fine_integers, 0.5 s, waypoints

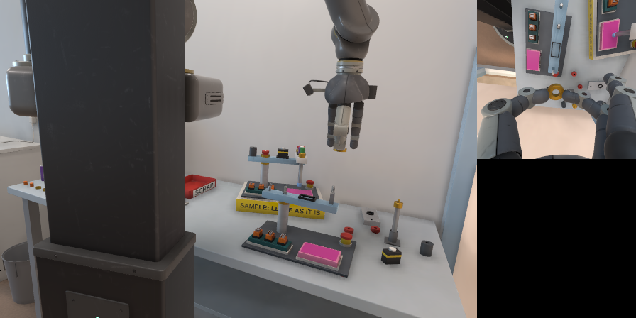R 272 -371 266, 3 0 -100, 99 -15 3, 21, tips 0 -24 158, 30 95 176, 0 20 161, -30 95 176. Base. Camera -499 -290 385, 95 22 -21, 23 -97 4
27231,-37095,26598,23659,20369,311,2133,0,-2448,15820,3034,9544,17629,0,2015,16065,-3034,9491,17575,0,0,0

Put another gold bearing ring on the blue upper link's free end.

26831,-36391,18938,23761,20449,407,709,0,-1649,15415,3034,9506,17647,0,726,15447,-3034,9454,17592,-65,-1,0
